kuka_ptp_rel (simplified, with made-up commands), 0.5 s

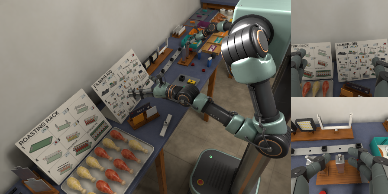R joints -6 44 73 71 -22 60, 540 -549 162, 79 -2 -62, -2 -100 0, 33, tips 0 -26 146, 12 24 146, -12 24 146. L joints -36 10 139 0 -23 92, 452 237 384, 98 -7 -18, -10 -99 -11, 126, tips 0 75 145, 12 -74 147, -12 -74 147. Torso joints 930. Base. Camera 16 807 1000, 43 -58 -69, -85 -51 -11

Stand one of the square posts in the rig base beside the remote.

R: PTP_REL {A1 3.62, A2 -4.18, A3 -7.79, A4 8.21, A5 0.63, A6 -13.94}
R: GRIP(11.8)
R: SET_thumb({thumb_x 0.0, thumb_y 11.5, thumb_z -2.4})
R: SET_index({index_x 0.0, index_y -8.8, index_z -0.9})
R: SET_middle({middle_x 0.0, middle_y -8.8, middle_z -0.9})
L: PTP_REL {A1 -0.07, A2 -0.02, A3 0.04, A4 -0.02, A5 0.05, A6 -0.01}
